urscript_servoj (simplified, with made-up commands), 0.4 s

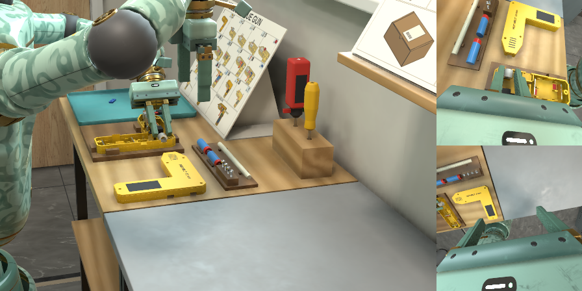R joints 146 57 -100 115 -106 128 -167, 440 -262 261, 0 1 -100, 0 -100 -1, 110. L joints 87 55 -82 118 -92 57 -53, 469 89 48, -1 -72 -69, -100 1 0, 22. Torso joints 178. Base. Camera 95 -1418 616, 30 88 -36, 95 -32 2
right: servoj([2.5518, 0.9981, -1.7453, 1.9990, -1.8513, 2.2299, -2.9130])
right: rq_move(0)
left: servoj([1.5101, 0.9627, -1.4255, 2.0668, -1.6127, 0.9918, -0.9310])
left: rq_move(205)
set_torso([0.178])
set_base([0.000, 0.000, 0.0000])

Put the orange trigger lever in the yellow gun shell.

left: servoj([1.5385, 0.9704, -1.4139, 2.0783, -1.6081, 1.0235, -0.9216])
set_base([0.000, 0.000, 0.0004])
